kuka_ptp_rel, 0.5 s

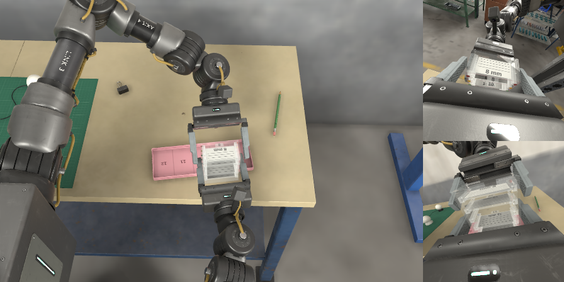R joints 68 -16 -91 64 -2 18 -112, 440 382 148, -15 99 0, 99 15 0, 90. L joints -22 110 -3 108 0 55 -111, 440 375 184, 13 -90 -42, -99 -15 0, 110. Torso joints 685. Camera 427 -140 1009, -1 56 -83, 100 2 0

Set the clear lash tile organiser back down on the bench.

R: GRIP(79.8)
L: PTP_REL {A1 -0.08, A2 0.00, A3 0.08, A4 -0.14, A5 0.01, A6 0.14, A7 0.07}
L: GRIP(79.8)
